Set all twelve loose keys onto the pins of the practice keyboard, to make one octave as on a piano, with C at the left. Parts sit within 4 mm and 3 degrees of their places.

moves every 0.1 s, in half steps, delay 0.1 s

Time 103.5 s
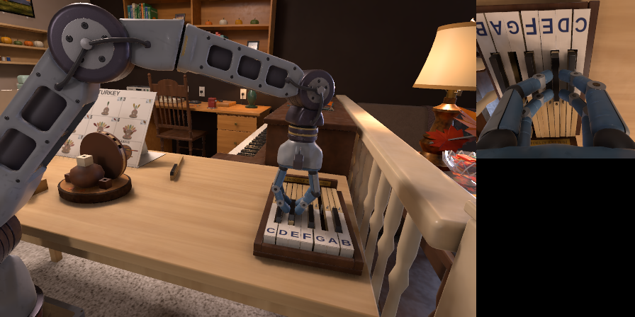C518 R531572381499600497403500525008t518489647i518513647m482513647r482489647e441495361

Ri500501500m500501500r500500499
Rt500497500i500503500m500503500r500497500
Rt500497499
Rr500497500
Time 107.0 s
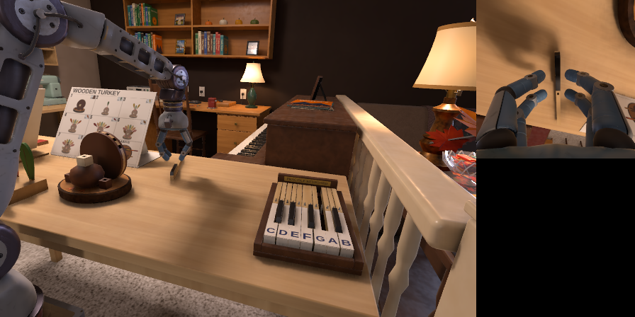C518 R446571460501600500400501495030t518477647i518522647m482523647r482477647e399482382

R500500500
hold
hold
hold
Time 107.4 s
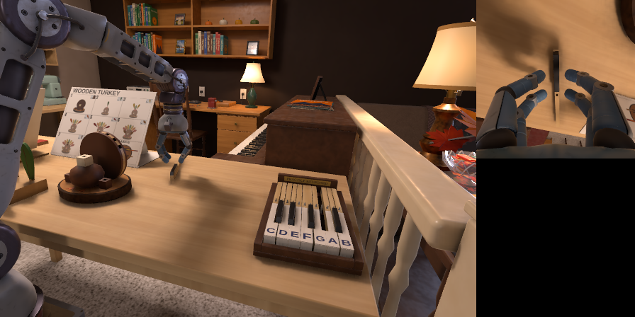C518 R445573461500600500400500495030t518477647i518522647m482523647r482477647e399482382

R498514501t500503500i500495500m500496500r500504500
R496528500t500505500i500494500m500495500r500505500
R496534500t500505500i500494500m500495500r500505500
R498530501t500505500i500494500m500495500r500505500
R500524500t500505500i500494500m500495500r500505500
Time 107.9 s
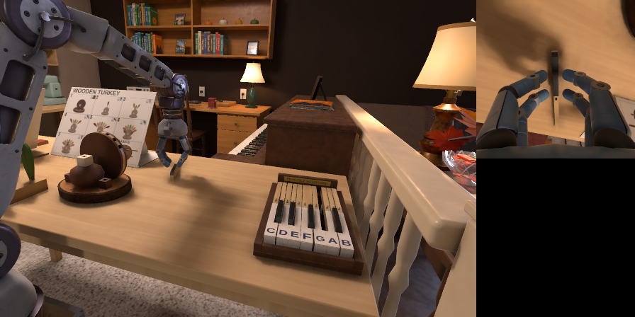C518 R445577461500600500400500495020t518481647i518517647m482519647r482481647e400483383

R500516500t500505500i500494500m500495500r500505500
Rt500505500i500494499m500495500r500505500
Rt500505500i500494499m500495500r500505500
Rt500499500i500499499m500494500r500506500
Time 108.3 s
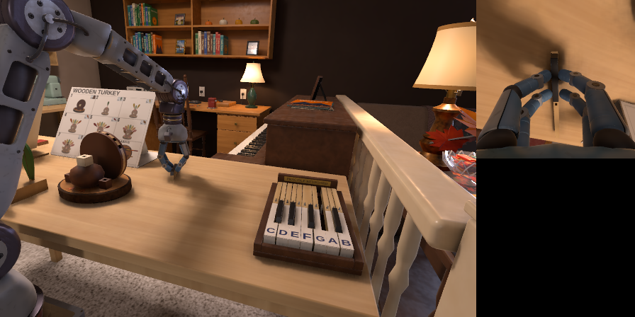C518 R445581461500600500400500495009t518487647i518512647m482513647r482487647e400483384

Rt500503499i500495498m500496498r500504498
Rt500507497i500488495m500490495r500510495
Rt500512495i500483492m500485492r500516492
Rt500512494i500482491m500483492r500517492
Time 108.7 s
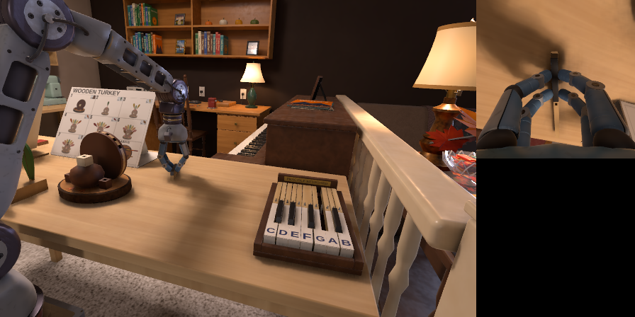C518 R445581461500600500400500495007t518488647i518511647m482511647r482488647e400483384

Ri500482492m500484493
R500496500i500483492
R500480500
R502458499
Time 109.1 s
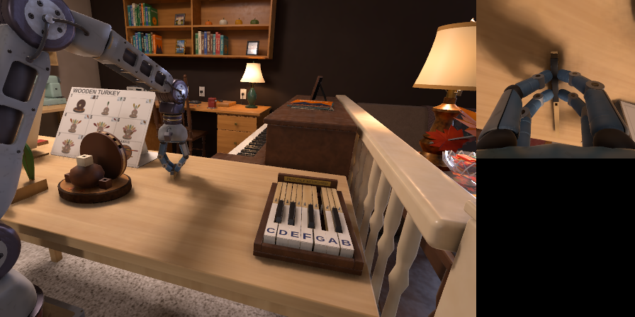C518 R445580461500600500400500495006t518488646i518510646m482511646r482489646e400483384

R505430497
R514410489500502500500
R536414471500504500500
R559434451500506500500
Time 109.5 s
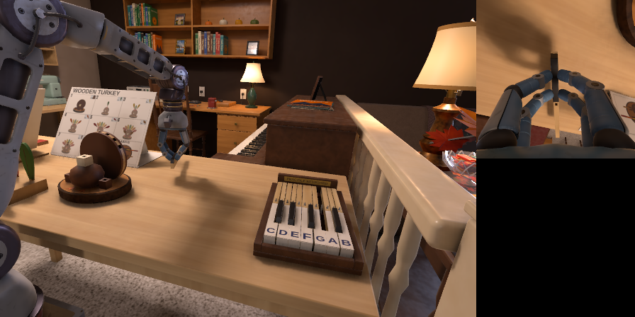C518 R446567460500600500400500495006t518489646i518510646m482511646r482489646e399481381

R576462436500506500500
R584484431500506500500
R589498428498506501500
R588500426500508500500
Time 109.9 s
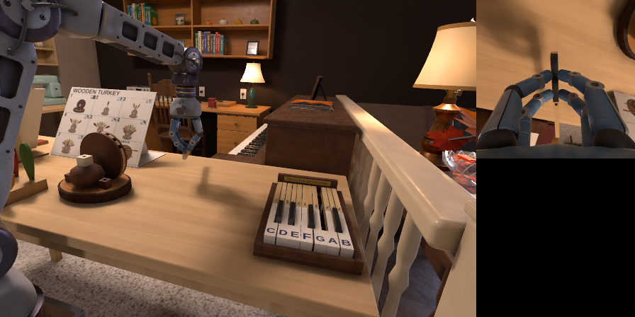C518 R461558448500600501400500500006t518489646i518510646m482511646r482489646e401480375

R588502426500508500500
R587500427499508498500
R588502429499508498500
R588498429499508498500
